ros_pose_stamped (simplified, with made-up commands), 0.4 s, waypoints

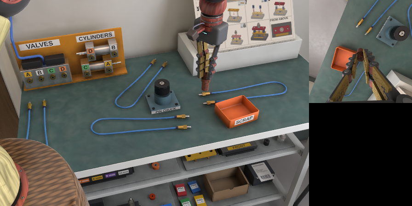R 305 -676 1033, 1 1 -100, 94 33 1, 16. Camera -434 -155 1651, 70 -32 -64, -44 -90 -3
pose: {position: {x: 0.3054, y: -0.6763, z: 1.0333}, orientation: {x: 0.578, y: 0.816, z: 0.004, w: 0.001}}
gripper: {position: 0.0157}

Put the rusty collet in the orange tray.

pose: {position: {x: 0.2532, y: -0.7569, z: 1.0153}, orientation: {x: 0.587, y: 0.810, z: 0.000, w: 0.004}}
gripper: {position: 0.0002}
